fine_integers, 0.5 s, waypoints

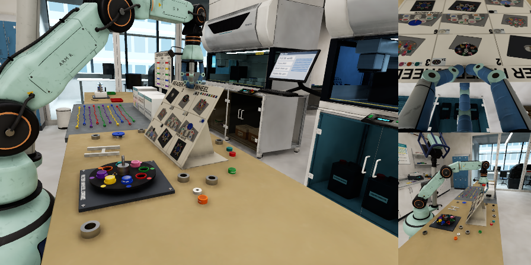R 437 387 260, 1 1 -100, 18 98 1, 9, tips 0 -10 147, 10 5 147, -14 8 147. Base. Camera 309 -556 328, 17 95 -27, 99 -16 4
43738,38715,25988,2854,31241,118,851,0,-1011,14654,953,492,14725,-1374,804,14714,0,0,0

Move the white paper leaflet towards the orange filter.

43723,38708,26014,2859,31293,69,0,0,262,14074,-784,-412,13760,68,-51,13863,-49,18,0
